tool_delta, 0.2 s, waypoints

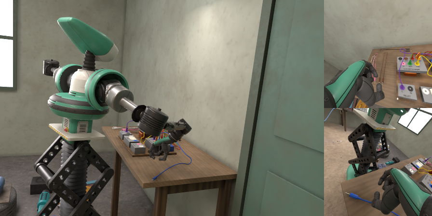R 18 475 1255, -10 97 -21, -87 2 49, 10, tips 17 29 106, 18 65 108, 6 43 74, -10 40 66, -21 39 60. L -283 272 1864, 25 95 -18, -58 0 -81, 10, tips 17 -29 106, 18 -65 108, 7 -43 74, -10 -40 66, -21 -39 60. Base. Camera 545, 2 16 99, 100 -9 0

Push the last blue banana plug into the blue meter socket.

R530481541500524496499t500500500i499500499m500500500l500500500 L500500500500500500500t500501500i500500500m500500500r500500500l500500500 B500500500
